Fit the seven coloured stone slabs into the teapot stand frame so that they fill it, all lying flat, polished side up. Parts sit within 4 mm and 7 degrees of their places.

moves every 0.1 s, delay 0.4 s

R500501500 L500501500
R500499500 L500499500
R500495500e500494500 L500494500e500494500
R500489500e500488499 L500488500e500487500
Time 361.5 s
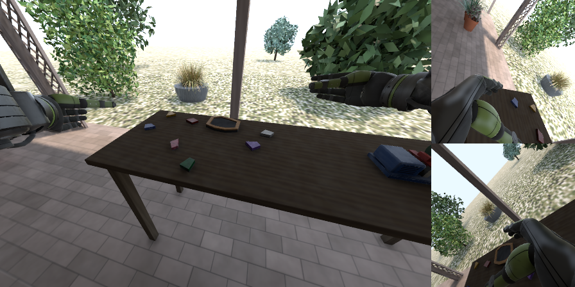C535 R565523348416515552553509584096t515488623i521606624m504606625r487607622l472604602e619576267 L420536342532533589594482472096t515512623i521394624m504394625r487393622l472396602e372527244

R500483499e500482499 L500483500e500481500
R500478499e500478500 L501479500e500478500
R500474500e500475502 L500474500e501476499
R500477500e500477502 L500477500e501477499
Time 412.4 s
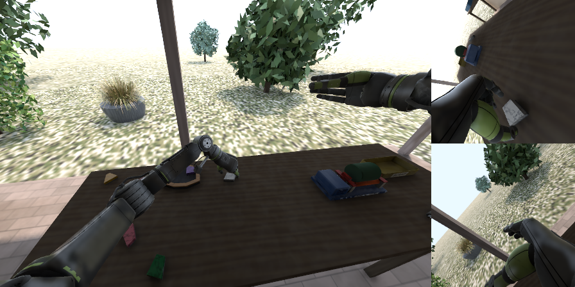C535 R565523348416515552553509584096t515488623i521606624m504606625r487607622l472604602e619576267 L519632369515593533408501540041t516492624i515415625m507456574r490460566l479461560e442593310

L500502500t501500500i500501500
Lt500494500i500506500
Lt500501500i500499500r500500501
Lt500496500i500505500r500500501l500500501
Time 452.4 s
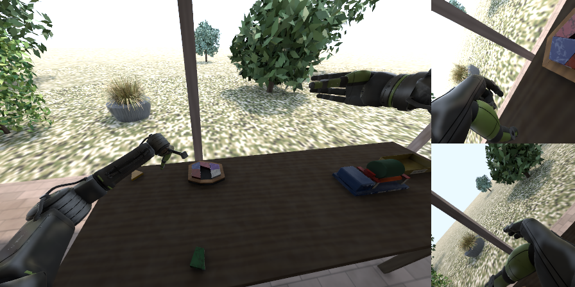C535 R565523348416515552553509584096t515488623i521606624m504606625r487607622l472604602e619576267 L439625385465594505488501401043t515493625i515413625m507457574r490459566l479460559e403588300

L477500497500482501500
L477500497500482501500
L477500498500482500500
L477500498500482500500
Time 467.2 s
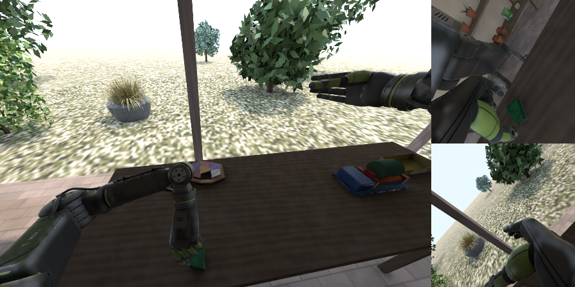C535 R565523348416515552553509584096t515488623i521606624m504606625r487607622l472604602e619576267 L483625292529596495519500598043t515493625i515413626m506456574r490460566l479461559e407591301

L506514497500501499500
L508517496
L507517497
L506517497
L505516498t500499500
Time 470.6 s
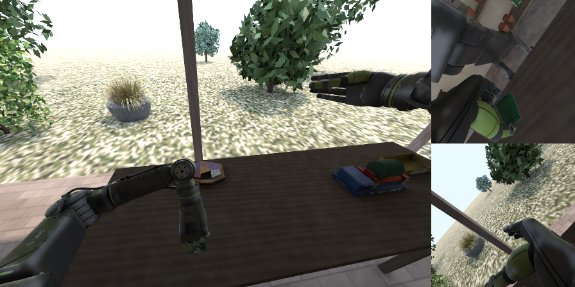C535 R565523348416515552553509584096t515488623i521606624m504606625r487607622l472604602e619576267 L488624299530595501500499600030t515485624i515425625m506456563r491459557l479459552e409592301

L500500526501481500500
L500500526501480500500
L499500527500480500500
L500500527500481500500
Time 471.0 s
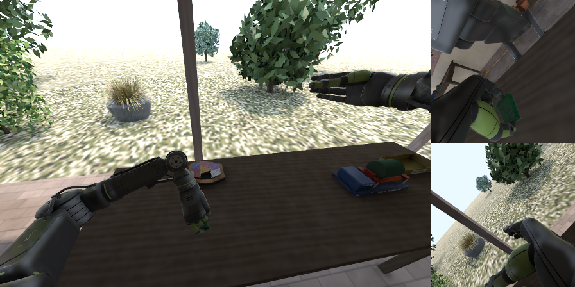C535 R565523348416515552553509584096t515488623i521606624m504606625r487607622l472604602e619576267 L488624311528596508471500596030t515485624i515425625m506455563r490457556l478458551e406590300

L500500527501481499500
L500500527501481500500
L500500527500481500500
L501500527501481500500
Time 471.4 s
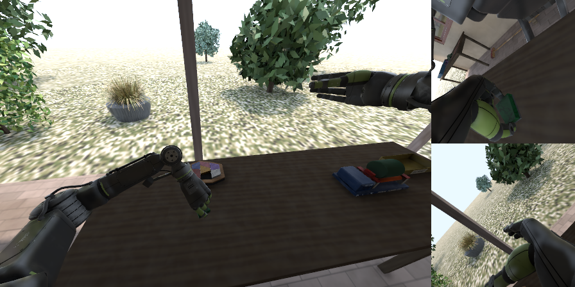C535 R565523348416515552553509584096t515488623i521606624m504606625r487607622l472604602e619576267 L489624324524596516445500583030t515485624i515425625m506455563r490457556l478458551e404589300

L500500527501481500500
L500500527501481500500
L501500528501480500500
L501500528500480500500e503495504
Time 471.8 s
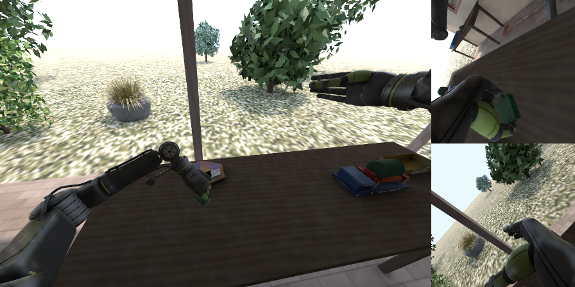C535 R565523348416515552553509584096t515488623i521606624m504606625r487607622l472604602e619576267 L489624336519596522423500564030t515485624i515425625m506455563r490457556l478458551e404589300

L500499527500481500500
L500500527501481500500
L501500527501481500500
L500500527501481500500
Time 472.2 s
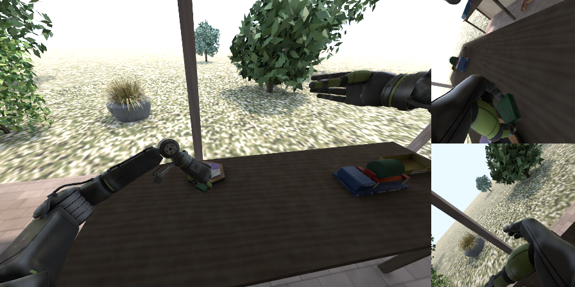C535 R565523348416515552553509584096t515488623i521606624m504606625r487607622l472604602e619576267 L489624349511596527408500539030t515485624i515425625m506455563r490457556l478458551e405589301

L500500526501482500500t500485498
L500501523501484500500
L500505516500488500500
L500510508500493500500
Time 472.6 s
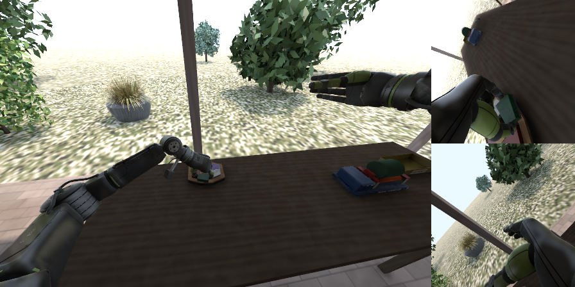C535 R565523348416515552553509584096t515488623i521606624m504606625r487607622l472604602e619576267 L489624362503596529401500511030t515485624i515425625m506455563r490457556l478458551e408587303

L500508503
hold
hold
hold
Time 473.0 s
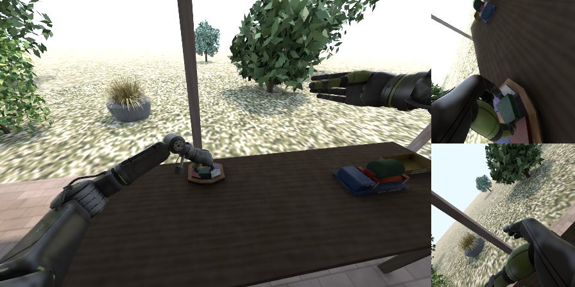C535 R565523348416515552553509584096t515488623i521606624m504606625r487607622l472604602e619576267 L489626371497596528401500489031t515485624i515425625m506455563r490457556l478458551e412587305

L503502498500501504500
L507504497500501506500
L506504498501500504500
L501505499501500502500
L500504499
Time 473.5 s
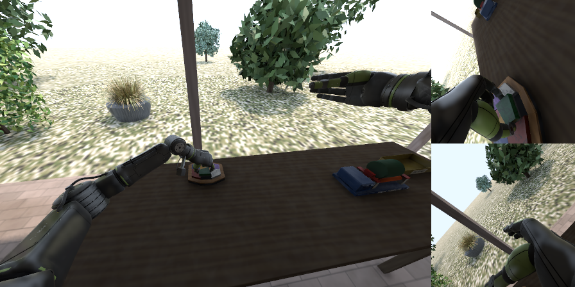C535 R565523348416515552553509584096t515488623i521606624m504606625r487607622l472604602e619576267 L489627371497596529401500489031t515485624i515425625m506455563r490457556l478458551e412588305

L501502499500500499500
L500502499500500496500
L497503499501500493500
L497503500
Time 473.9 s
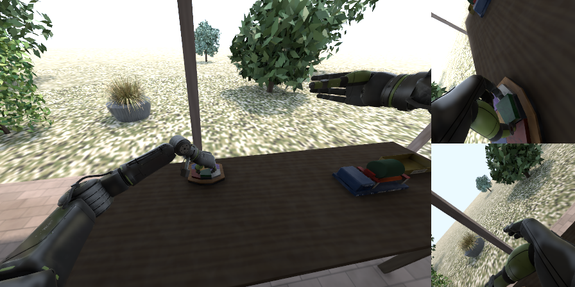C535 R565523348416515552553509584096t515488623i521606624m504606625r487607622l472604602e619576267 L491629371491595530401494489031t515485624i515425625m506455563r490457556l478458551e415587306

L498502501500500498500
hold
hold
hold
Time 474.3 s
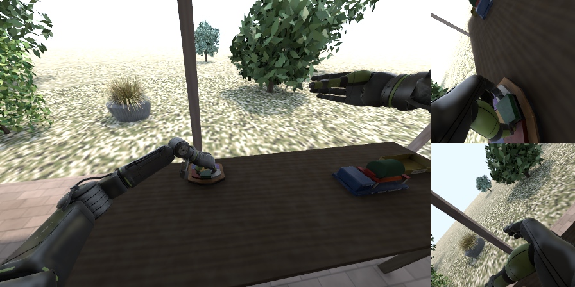C535 R565523348416515552553509584096t515488623i521606624m504606625r487607622l472604602e619576267 L491630371496595530401499489031t515485624i515425625m506455563r490457556l478458551e413589305

hold
hold
Lt500488498i501511498
Lt500496500i500504500
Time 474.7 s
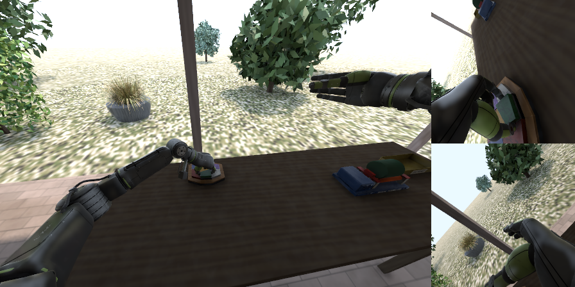C535 R565523348416515552553509584096t515488623i521606624m504606625r487607622l472604602e619576267 L491630371498595530401501489031t515485624i515425625m506455563r490457556l478458551e413590305

Lt500501500i500499500
Lt500503500i500497500
Lt500505500i500495500
Li500493500m500501505r500502504l500501501
Lt500501500i500495500m500501506l501502505
Li500498500m500500506r500502507l500501504
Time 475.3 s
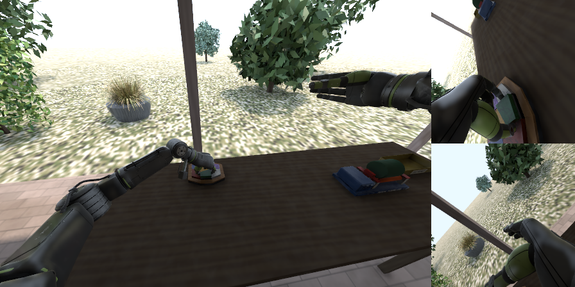C535 R565523348416515552553509584096t515488623i521606624m504606625r487607622l472604602e619576267 L491630371498595530401501489033t515487625i515423626m506455563r490457556l478458551e413590305

Lm500500506r500500504l500501503
Lm500500505r500500502l500500502
Lm500501504r500500502
Ll500500502
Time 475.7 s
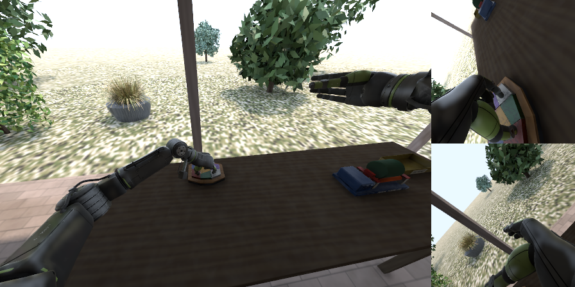C535 R565523348416515552553509584096t515488623i521606624m504606625r487607622l472604602e619576267 L491630371498595530401501489039t515490624i515417626m506456568r490459560l479460555e413590305

Lm500500501r500500502
L500499499r500500502l500500502
L500490499
L500477499t500506500i500493500r500501501l501500501
L499465499t500515500i500485500r500501501
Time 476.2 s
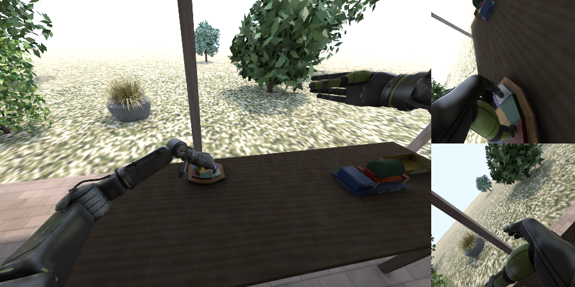C535 R565523348416515552553509584096t515488623i521606624m504606625r487607622l472604602e619576267 L491630371498595530401501489038t515490624i515417626m506457574r490459564l478460557e413590305

L499457498l501501501
L496452496e495477506
L490452493e490476503
L478461485
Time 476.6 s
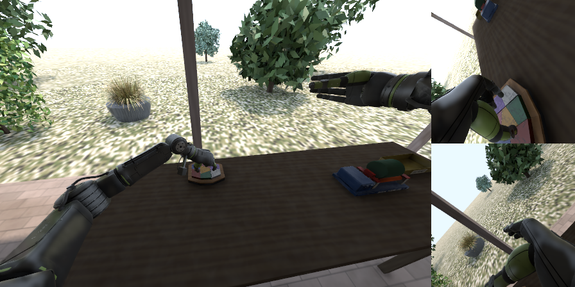C535 R565523348416515552553509584096t515488623i521606624m504606625r487607622l472604602e619576267 L491621371498595530401501489047t515495625i515410626m506456574r490460566l479460559e413586306

L467472478
L463486475
L464496476
L470501480
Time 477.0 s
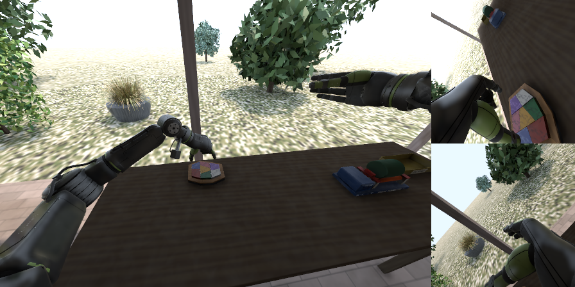C535 R565523348416515552553509584096t515488623i521606624m504606625r487607622l472604602e619576267 L488603369498595530401501489061t515505624i515402626m506456574r490460566l479461560e410578308

L478501485
L489501492
L496500497
L500501499
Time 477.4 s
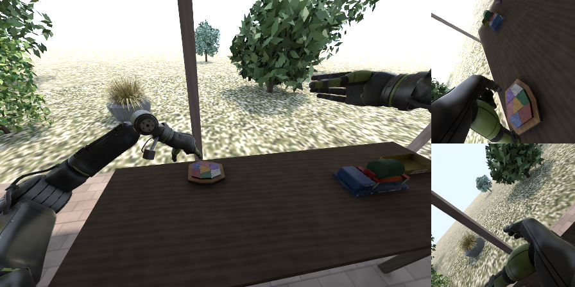C535 R565523348416515552553509584096t515488623i521606624m504606625r487607622l472604602e619576267 L471598359498595530401501489061t515505624i515402626m506456574r490460566l479461560e394576297

hold
hold
hold
L500500499
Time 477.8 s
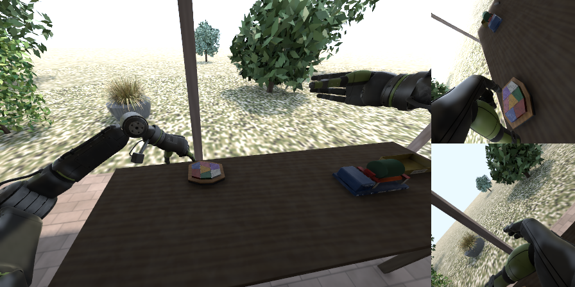C535 R565523348416515552553509584096t515488623i521606624m504606625r487607622l472604602e619576267 L468598357498595530401501489061t515505624i515402626m506456574r490460566l479461560e391575295

hold
hold
hold
hold
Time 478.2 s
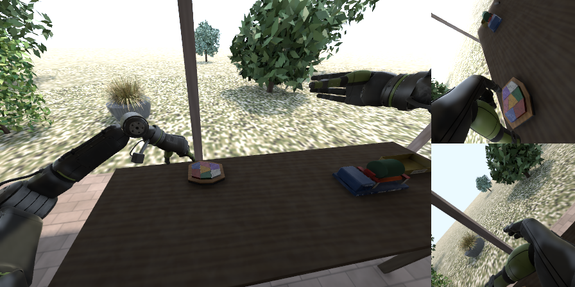C535 R565523348416515552553509584096t515488623i521606624m504606625r487607622l472604602e619576267 L468598357498595530401501489061t515505624i515402626m506456574r490460566l479461560e392575295

hold
hold
hold
hold
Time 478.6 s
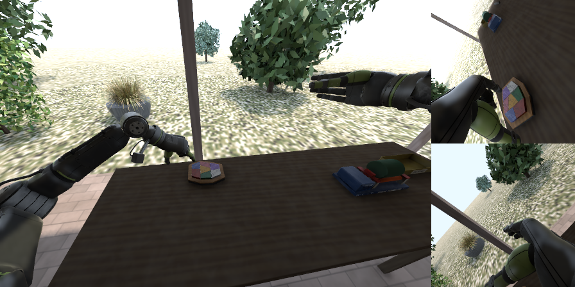C535 R565523348416515552553509584096t515488623i521606624m504606625r487607622l472604602e619576267 L468598357498595530401501489061t515505624i515402626m506456574r490460566l479461560e392575295

done
